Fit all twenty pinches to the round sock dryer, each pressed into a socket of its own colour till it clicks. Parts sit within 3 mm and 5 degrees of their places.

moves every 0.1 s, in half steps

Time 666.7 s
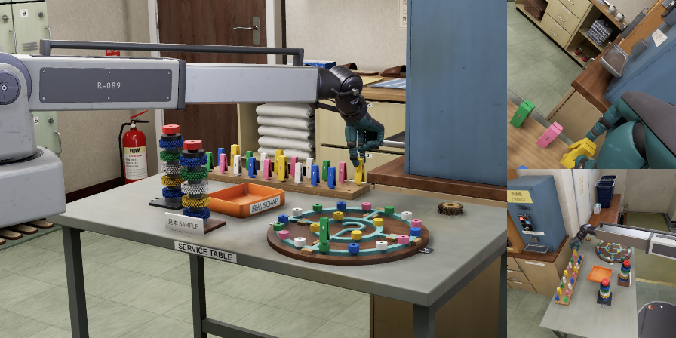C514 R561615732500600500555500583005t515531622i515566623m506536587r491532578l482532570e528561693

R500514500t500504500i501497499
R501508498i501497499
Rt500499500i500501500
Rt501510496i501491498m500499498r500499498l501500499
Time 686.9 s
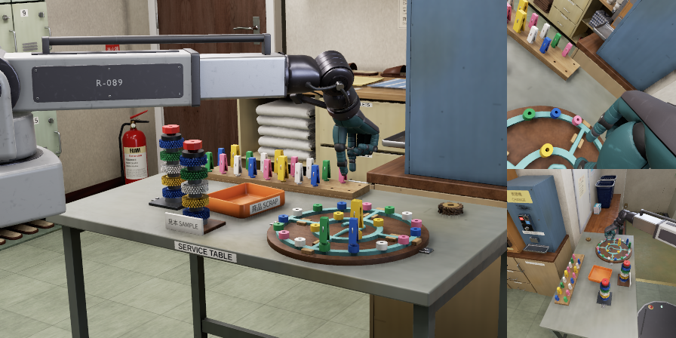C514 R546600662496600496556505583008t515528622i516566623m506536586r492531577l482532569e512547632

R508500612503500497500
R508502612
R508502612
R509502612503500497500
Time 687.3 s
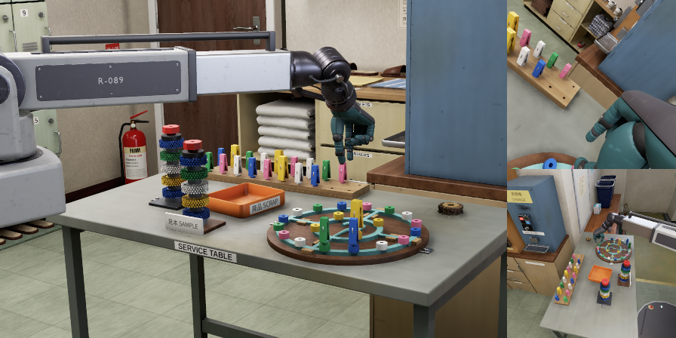C514 R548600686497600497556504583008t515528622i516566623m506536586r492531578l482532570e514548653

R509504612
R508506612503500497500
R508506612
R508508610503500497500
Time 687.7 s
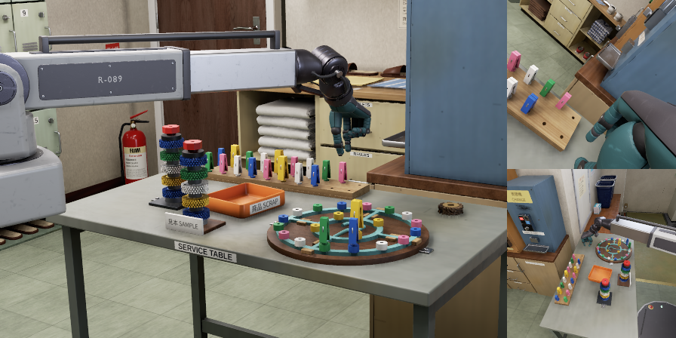C514 R549601711498600499556502583008t515528622i516566623m506536586r492531578l482532570e516549674

R509512608
R506518600
R507524587
R505528561
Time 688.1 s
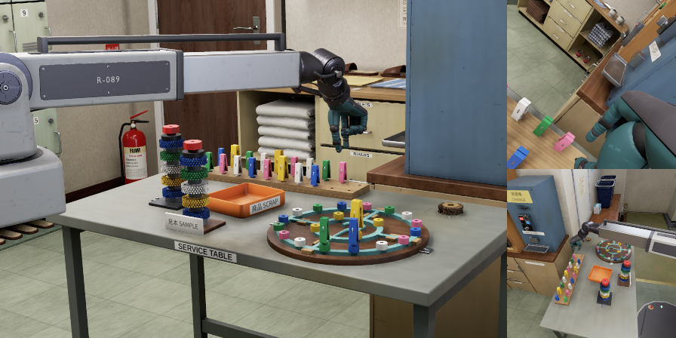C514 R551605733499600499556501583008t515528622i516566623m506536586r492531578l482532570e519553694

R502526531
R502514512
R502504501501500498500
R501500498
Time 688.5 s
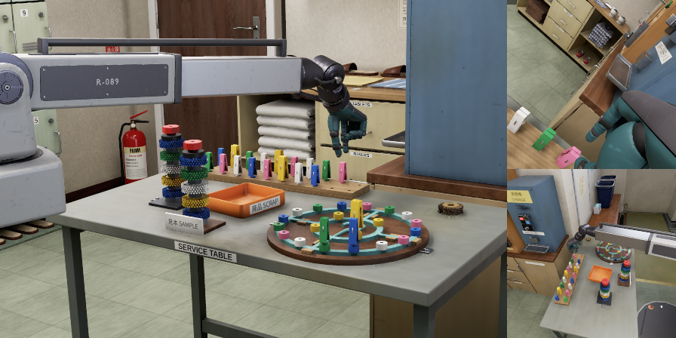C514 R551609738500600500556500583008t515528622i516566623m506536586r492531578l482532570e519556698

hold
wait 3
R502498496
hold
hold
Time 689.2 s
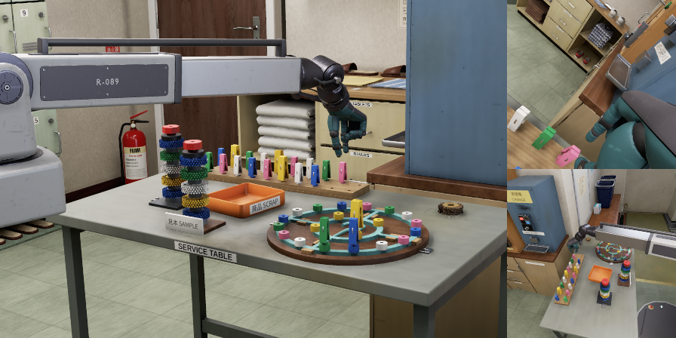C514 R551609737500600500556500583008t515528622i516566623m506536586r492531578l482532570e519556697

hold
R501512503
R500524504500498500500t500502500i500498500
R500538504t500505500i500495499
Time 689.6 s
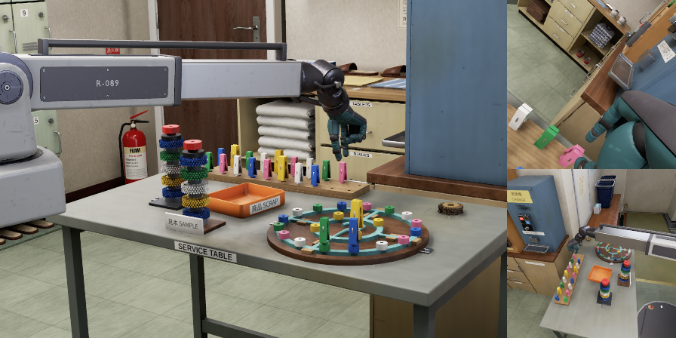C514 R551612738500600500555500584007t515529622i516565623m506536586r492531578l482532570e519558698

R499546502t500505500
R500538500t500505500
R501524498t500505500i500501500
R501516498t500504500i500503501
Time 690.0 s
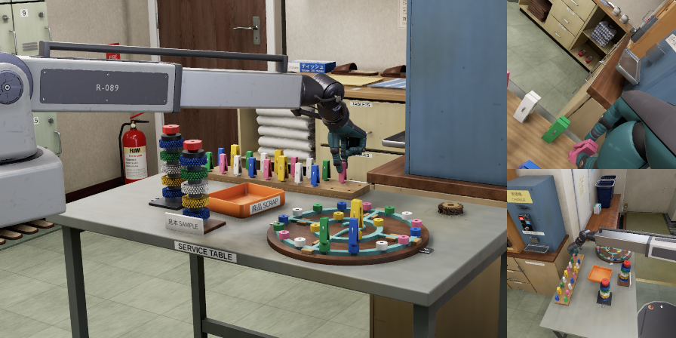C514 R551620738500600500555500584000t515535622i516563622m506536586r492531578l482532570e519565698

R501510498t500500499i499505501
Rt501510496i501491498m500499498r500499498l501500499
Rt503522489i503478493m500498496r500499496l501499496
Rt504531484i506468488l502499496
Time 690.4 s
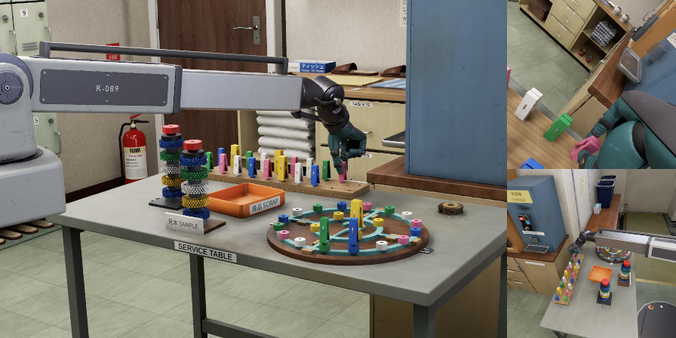C514 R551620738500600500555500584000t515537621i516563622m506535584r492531576l482532568e519566698

Rm500498496r500499496l502499496
R502498501t504527487i505474491m501498496r500499496l502500496
R501488503t503522490i504477493m501498496r500499496l501499496
R500476500t503519491i503480494m501499496r500499496l501499496
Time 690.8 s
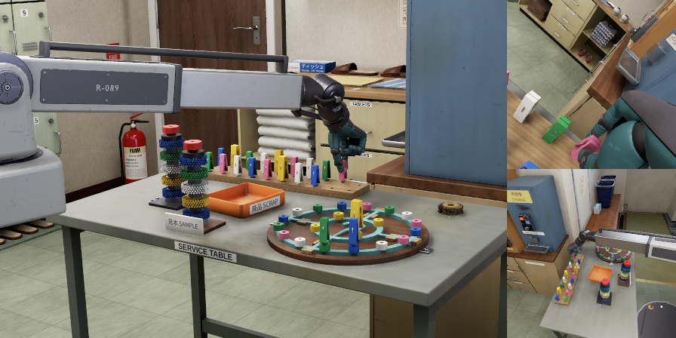C514 R551619738500600500555500584000t515538621i516563622m507533580r492530572l484531563e519565698

R503456488t503517493i503483495m500499496r500499496l500499496
R506442470t502516494i502485496m500499496r500499496
R509444441t502514494i502486496m500499496r500499496
R512458414499500502500i502486497m500499496r500499496l500501498
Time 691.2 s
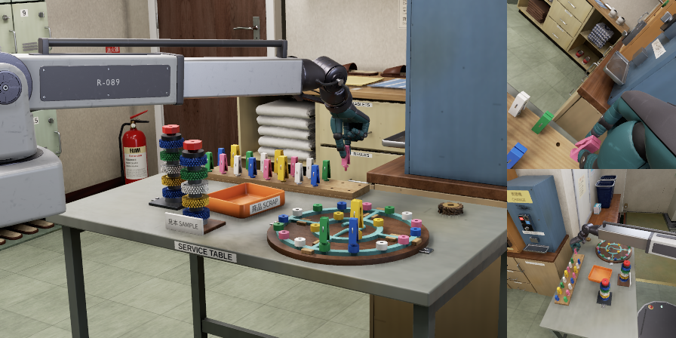C514 R552608729500600500555500584000t515538621i516564622m507532576r492528568l483530559e520556692

R516472400t502513495i502487497m500499496r500500496
R517482397t501512495m500500496
R516488394497500501500i502488497r500500497l500501499
R516492394m500501498r500500497
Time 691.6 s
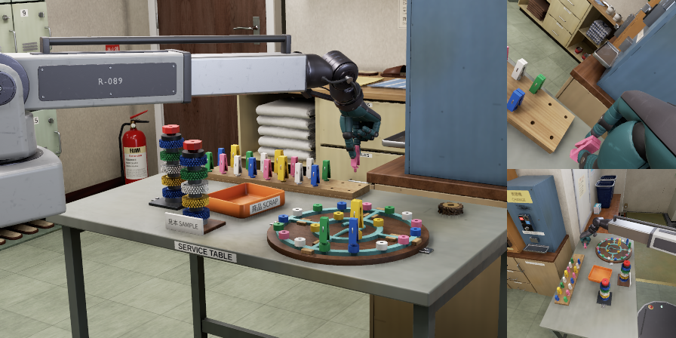C514 R556604706500600499555501584000t515538621i516564622m507532572r492528565l483531557e521551672

R515494396m500501498
R518496395497500501500t502512495r500501498
R518498395
R518500395
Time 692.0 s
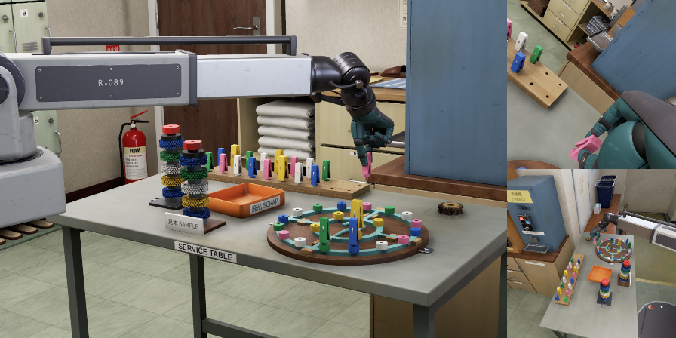C514 R559603683499600498555502584000t515538621i516564622m507533570r492529564l483531556e524550652

R515500396499500502500
R515502396497500503500
R516502394
R518502395
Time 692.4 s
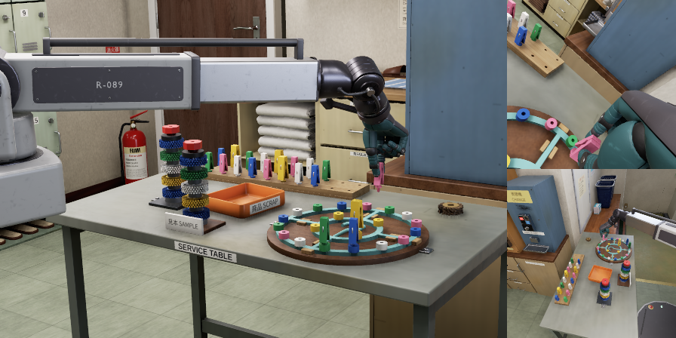C514 R562603660498600498555503584000t515538621i516564622m507533570r492529564l483531556e526550633

R517504397
R516508398497500501500
R515510396
R516512398497500501500
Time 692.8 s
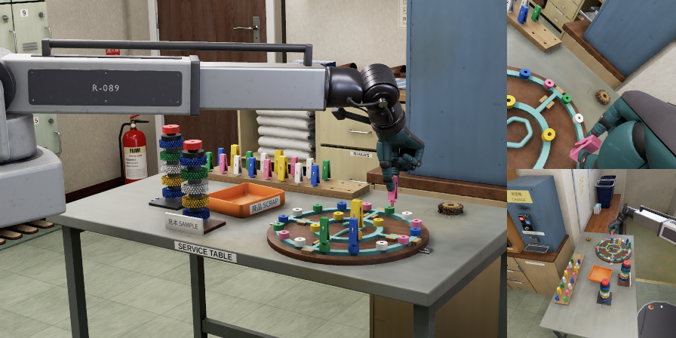C514 R565605637498600497555504584000t515538621i516564622m507533570r492529564l483531556e529551613

R514518408
R513526421
R507528451
R504526480
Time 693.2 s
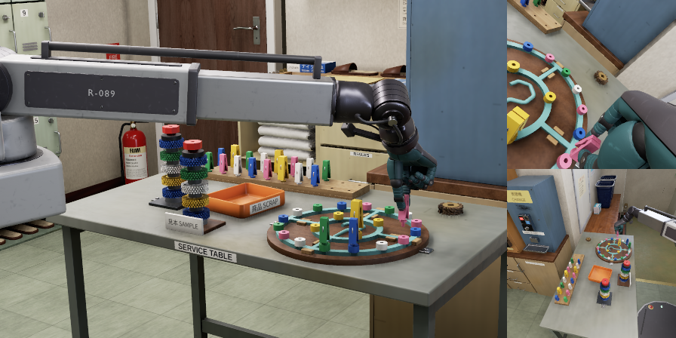C514 R567610623498600497555504584000t515538621i516564622m507533570r492529564l483531556e532555599

R502516494
R500506500t502511496
hold
hold
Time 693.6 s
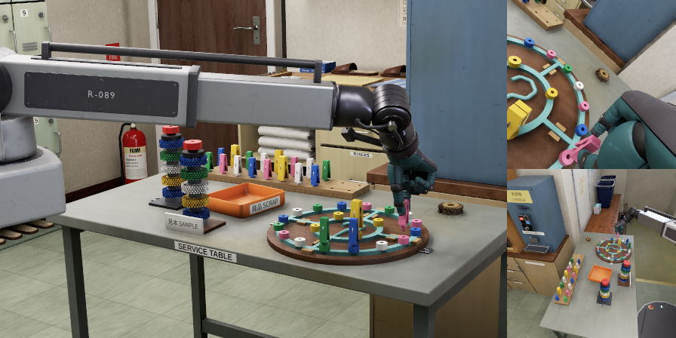C514 R567612622498600496555505584000t516538621i516564622m507533570r492529564l483531556e532557599

hold
hold
R501500503
hold
R501500503
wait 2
R499508497506500496500
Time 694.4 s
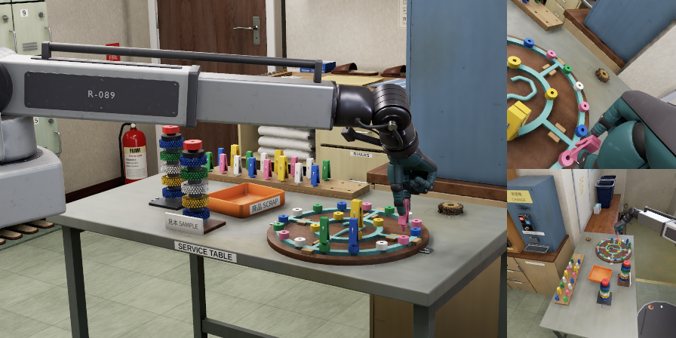C514 R568612623498600497555504584000t516538621i516564622m507533570r492529564l483531556e532557599

R496514494510500491500
R498514495507500494500
R500512500
R500514500
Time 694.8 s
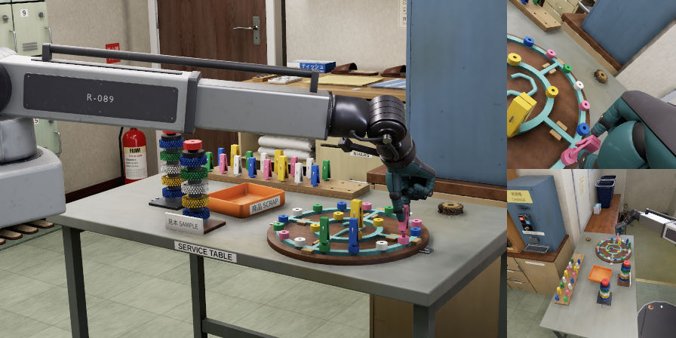C514 R567615622501600501555498584000t516538621i516564622m507533570r492529564l483531556e530561596

R500512500
R500508500
R501502503
hold
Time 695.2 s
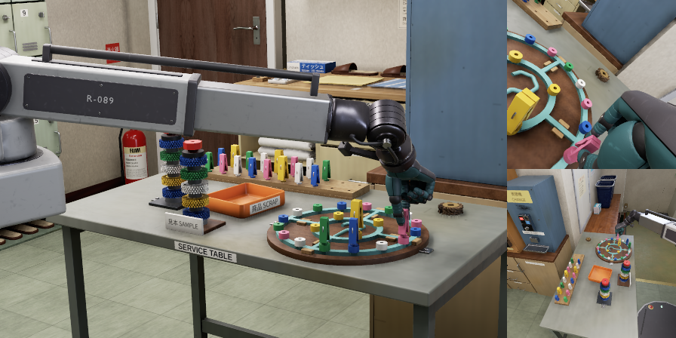C514 R567616622501600501555498584000t516538621i516564622m507533570r492529564l483531556e530562596

hold
R500506500t502515494i502484496m500500501r499500500l501500502
R500514500t504527486i505471490m500500502l501500503
R502520501t506536478i508461482m500500501l501500502
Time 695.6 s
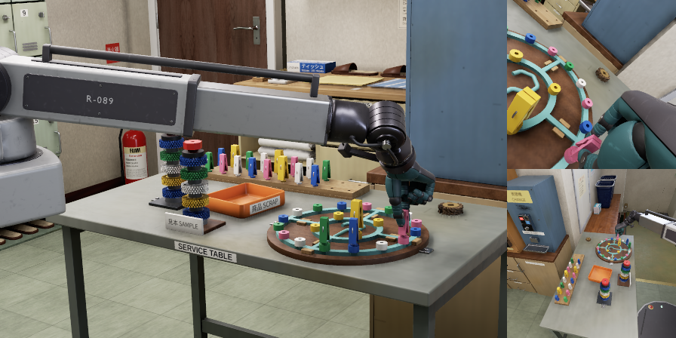C514 R567617622502600501555498584000t516539621i516563622m507533571r492529565l483531557e530563596

R502528501t506536477i508460481
R502530501t506537477i508459480m500500499r500500498l501500500
R501528503
R501522503499500502500m500500499
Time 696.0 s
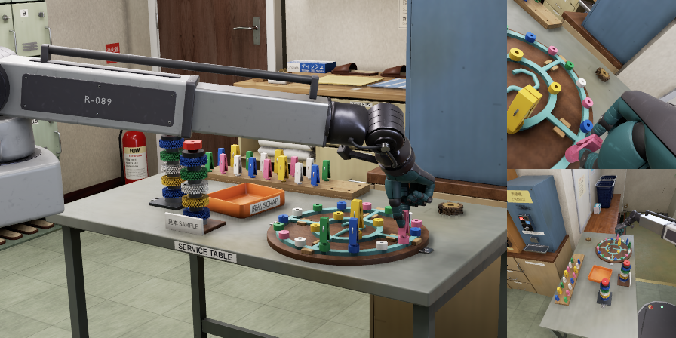C514 R567617621502600502555497584000t515539620i516564622m507533571r492529564l483531557e530564596

R502514501
R502514501
hold
hold
R501504503
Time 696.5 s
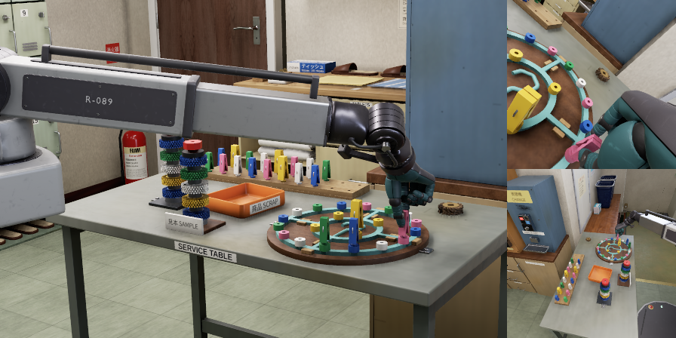C514 R567617621502600502555498584000t515539621i516563622m507533571r492529564l483531557e530564596

R501496503
R502496501
R502496501
hold
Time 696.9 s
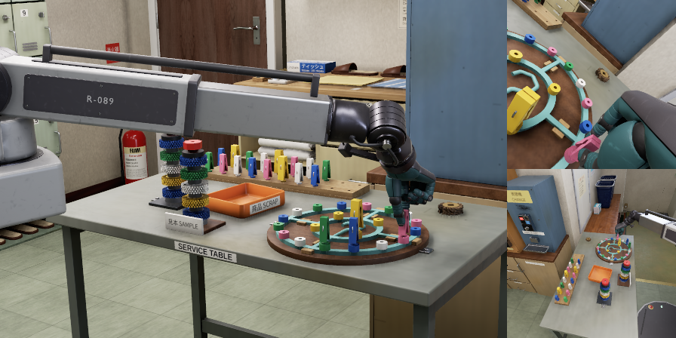C514 R567617622501600501555498584000t516539621i516563622m507533571r492529564l483531557e530563596

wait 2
Rt505536477i507461481
R501502503t502519491i503480494r500500499
R501504503t500499500i500501500r500500499l499500500
Rr499500500l499500500
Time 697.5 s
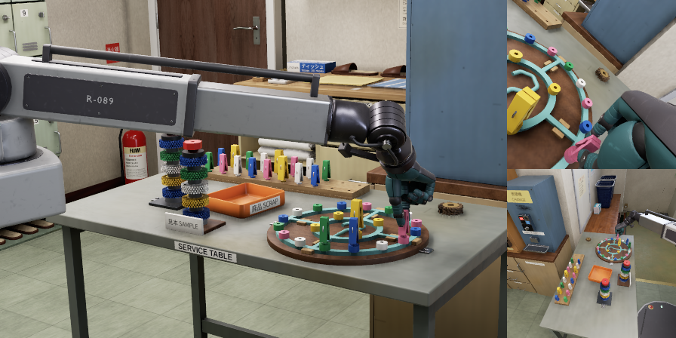C514 R567617622501600501555498584000t516537621i516564623m507533571r492529564l482531557e530563596

R500500500i500501500r499500500l501500500
R500490500t500500499r500500501l501500500
R500476504t500500499i500501500r501500500
R495462522t500495500i499505501m500500502r500500501l500500502
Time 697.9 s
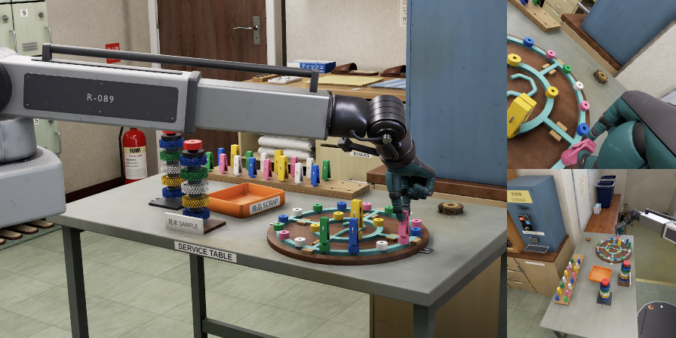C514 R567613622501600501555498584000t515536621i516565623m507533571r492529565l483531556e530561596

R487456542t500492500i499504500m500501507r500501507l500500507
R479468571t500493500i499502500m499501511r499501506l500500505
R471484594t500496501i500499500m500501506l500501507
R469494606i500498500m500500507r499501503l500500503
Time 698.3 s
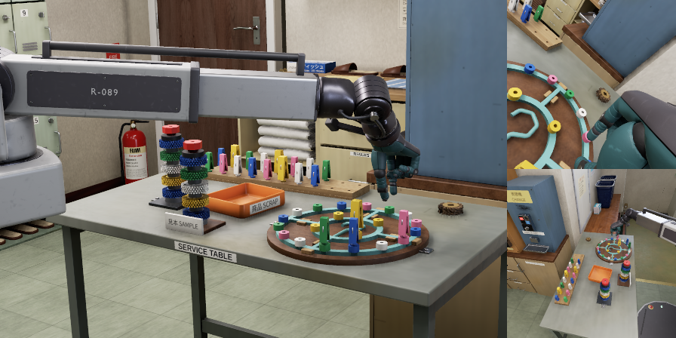C514 R562607639501600501555499584008t515528622i515568623m507534580r492530571l482531563e525555609

R469496606m500501505r500501503l500500506
R469498606r500501503l500500505
R469498606m499501503r500501503
R469498606499500502500m500501502r500501503
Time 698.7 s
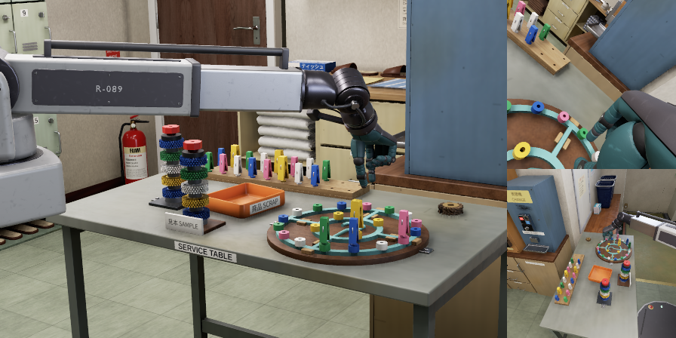C514 R555607662501600500555499584008t515528622i515567623m506535585r492531576l482531568e519554628

R469498606m500501502l500501502
R469500606m500502502r500500502l500501502
R469500606l500501502
R469500606l500501502
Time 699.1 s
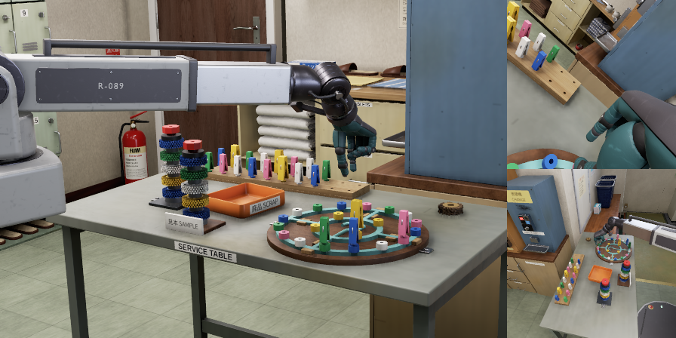C514 R548607685500600500555500584009t515528622i515567623m506536587r492531578l482532570e513554648

R469500606
R468502604502502501500
R468502604
R469502604
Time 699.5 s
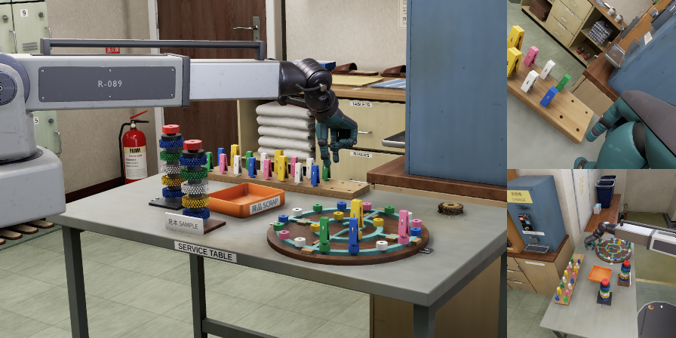C514 R541607708500600500556500583009t515528622i515567623m506537587r492531579l482532570e508554668

R469502604
R472504599500500500500
R475506587
R480508563
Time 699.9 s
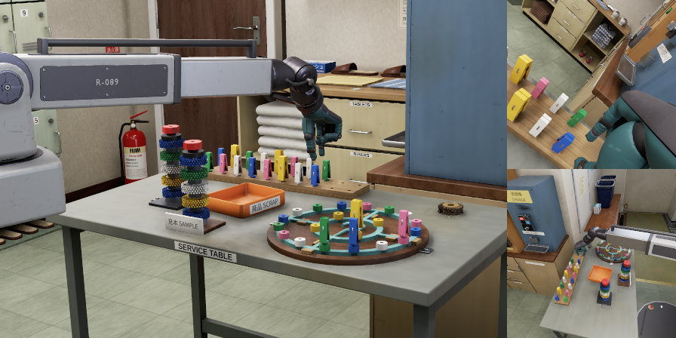C514 R535608729500600499556500583009t515528622i515567623m506537587r492531579l482532570e503555687

R488508538
R495506517
hold
hold
hold
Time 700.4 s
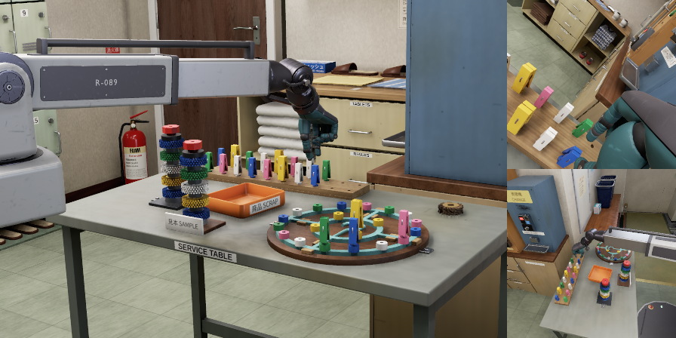C514 R533609732500600500556500583009t515528622i515567623m506537587r492531579l482532570e502556692

R503500499
hold
R503500497
hold
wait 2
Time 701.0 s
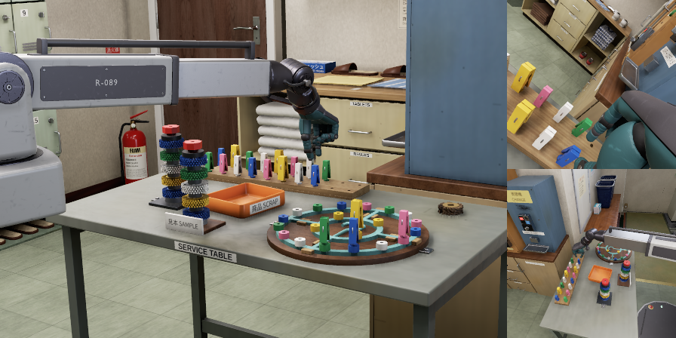C514 R534609732500600500556500583009t515528622i515567623m506537587r492531579l482532570e502556691

R501510503
R500524504t500502500i500499500
R501538503t500506500i501496500
R502544501
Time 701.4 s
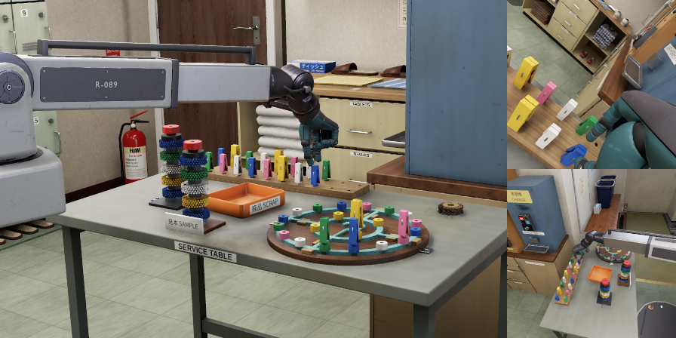C514 R534614733500600500556500583007t515530622i515566623m506537587r492531579l482532570e502560692

R502536501t500505500i501495500
R500524500t500505500i500495499
R500514500t500504500i500495499
R503510499t500501499i500499500
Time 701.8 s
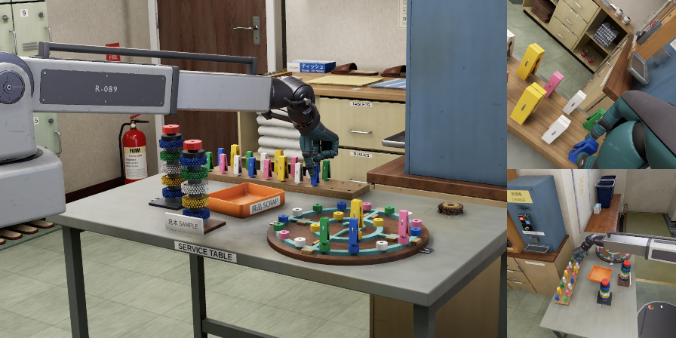C514 R534620733500600500556500583000t515535623i516562622m506537587r492531579l482532570e502565692

R503506499t501512495i502487497m500499498r500499497l501500499
Rt503524488i504475491m500498496r500499496l501499496
Rt504531484i506467486m500498496l502499496
Rm500498496r500499496l502499496
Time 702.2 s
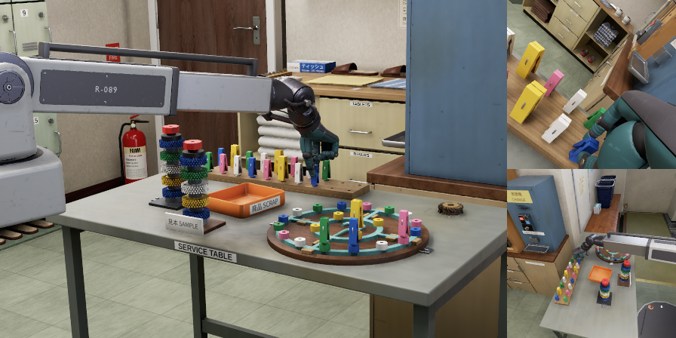C514 R534620733500600500556500583000t514536621i519560622m506535584r492530576l482532567e502566692

R500500500t505528486i502470487m500498496r500499496l502500496
R501490498t506524489i503475490m500498496r500499496l501499496
R502476496t507522490i503478492m500499496r500499496l501499496
R506454485t506520492i502481494m500499496r500499496l500499496
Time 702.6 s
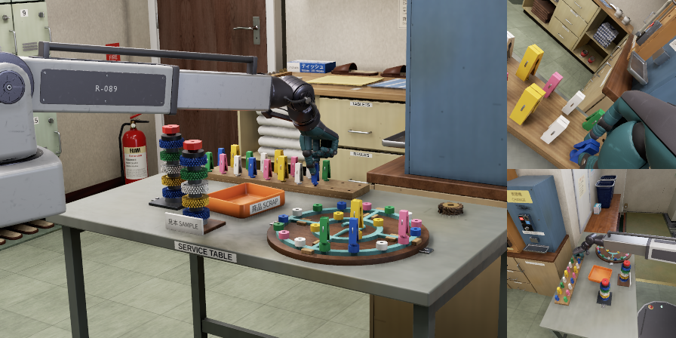C514 R534618732500600500556500583000t514535622i516560622m506533579r492529572l484531562e502564692

R514438471t505518493i503483495m501499496r500499496
R526444444t504517493i503484495m501499496r500499496l500500497
R536458418t503517493i502486496m500499496r500499496
R541474402m500499496r500500496l500501498
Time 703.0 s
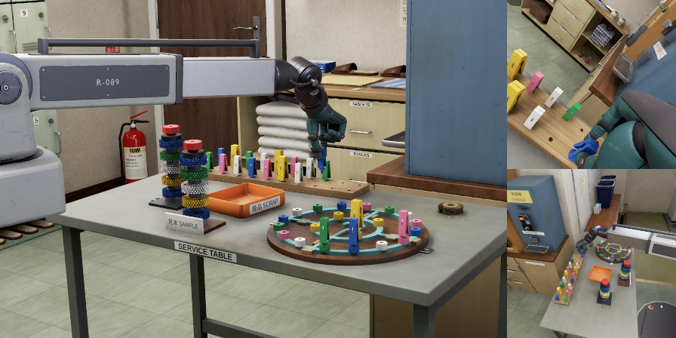C514 R539607721500600500556500583000t516534622i517559622m507532575r492528568l483530558e506554681

R542482400499500502500t502516494i502487496m500500497
R543490401i502488497m500500497r500500497
R544494399m500501498r500500497
R544496399m500501498
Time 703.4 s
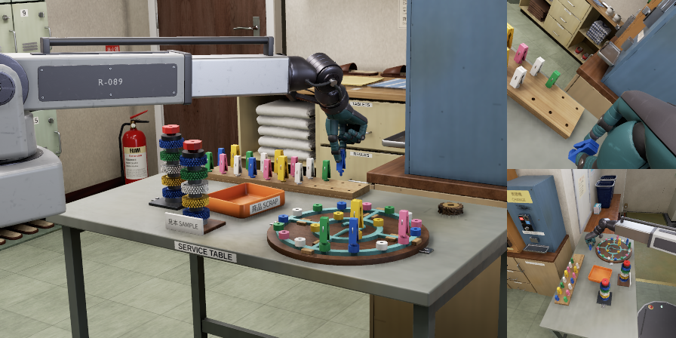C514 R548604699500600500556500583000t516534622i517559622m507532571r492528565l483531557e513551663

R543498401r500501498
R543498401
R542500400
R542502400
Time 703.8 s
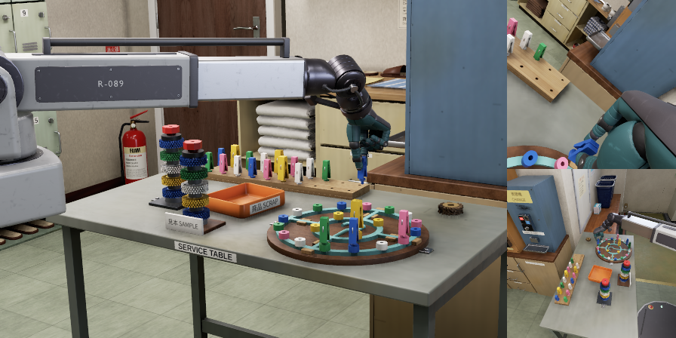C514 R557603677500600500556500583000t516534622i517559622m507533570r492529564l483531557e521551644

R543504401497500501500
R543504401
R543506401
R543508401
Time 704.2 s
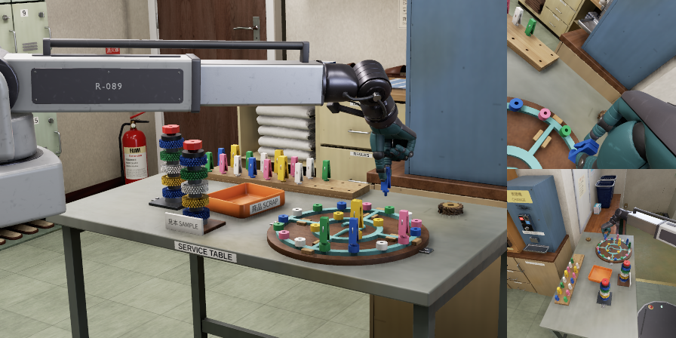C514 R566604655499600500556501583000t516534622i517559622m507533570r492529564l483531557e530552625

R540512404
R537520411
R534526423
R523528451
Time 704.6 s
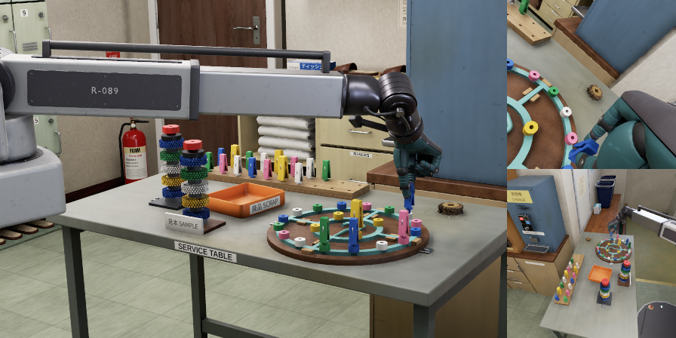C514 R574608636499600500556501583000t516534622i517559622m507533570r492529564l483531557e538555609

R508528480
R502518496
hold
hold
hold
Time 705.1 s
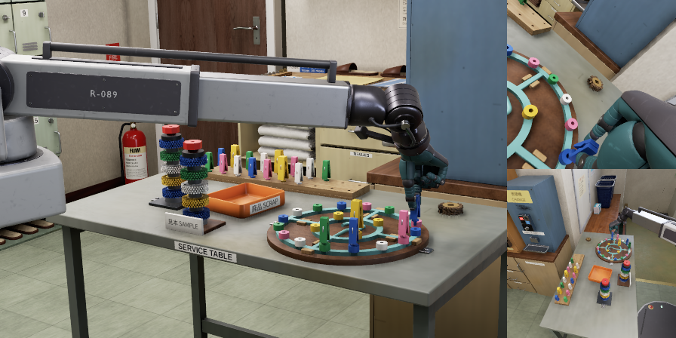C514 R575612633499600499556501583000t516534622i517559622m507533570r492529564l483531557e539558607

hold
hold
R498500504
hold
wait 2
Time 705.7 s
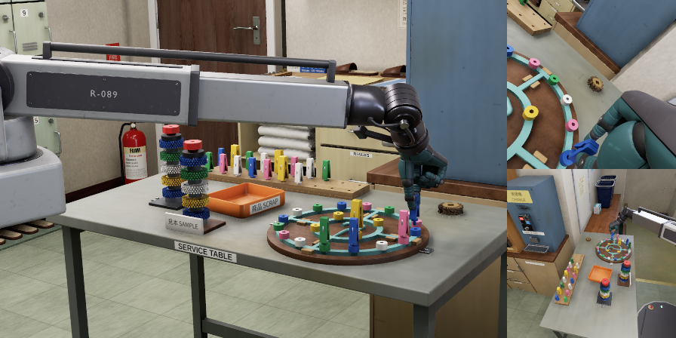C514 R575612633499600499556501583000t516534622i517559622m507533570r492529564l483531557e538558607

R503504503495500502500
R507510505492500503500
R505512504495500502500
R501512503
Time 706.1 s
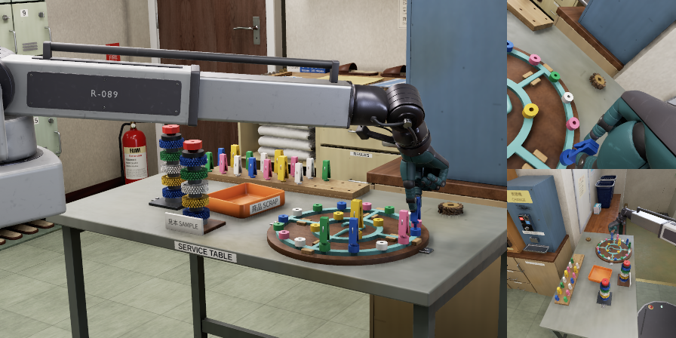C514 R576614634498600496556505583000t516534622i517559622m507533570r492529564l483531557e540559609

R501510503
R502510501
R500508500
hold
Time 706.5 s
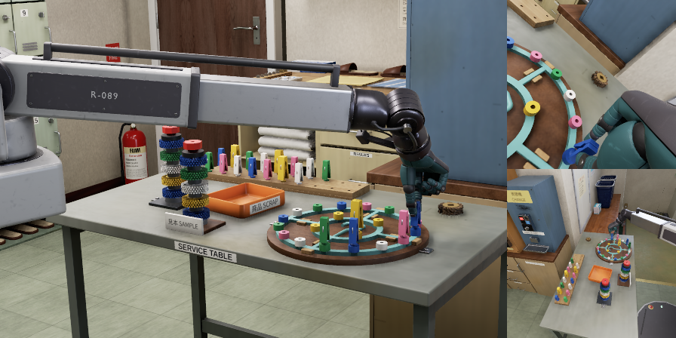C514 R576616634498600496556505583000t516534622i516559622m507533570r492529564l483531557e540561609

hold
hold
R502506501t503526487i504479492m500500502r499501500l501500502
R502512501t505538477i507466483
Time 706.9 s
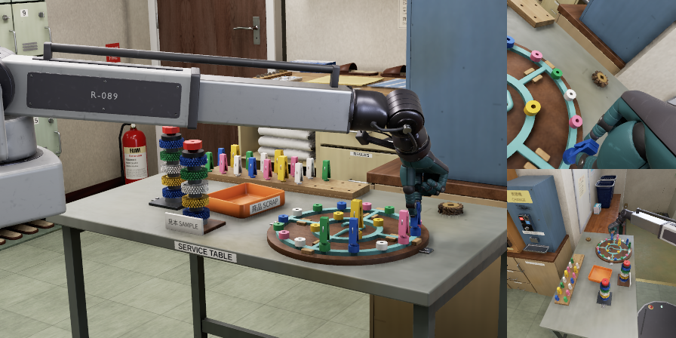C514 R576616634498600496556505583000t516534622i516559622m507533570r492529564l483531557e540561609

R500520500t506541474i508462480m500500501r499500499
R500528500i508461479l501500500
R502530501t506539476i509460478m500500499
R502530501r500500498
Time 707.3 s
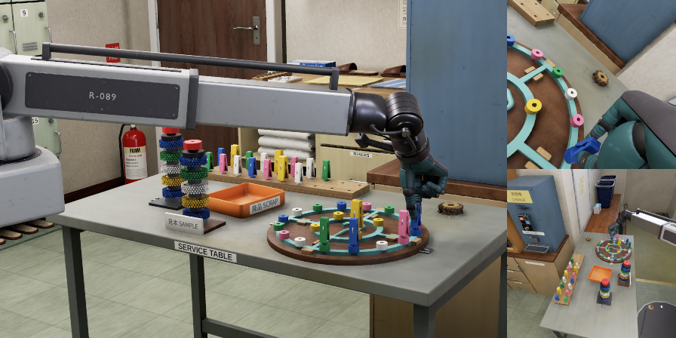C514 R576617633498600496556504583000t515536621i516560622m507533571r492529565l483531557e540562609

R501522503
R501514503
hold
R502514501
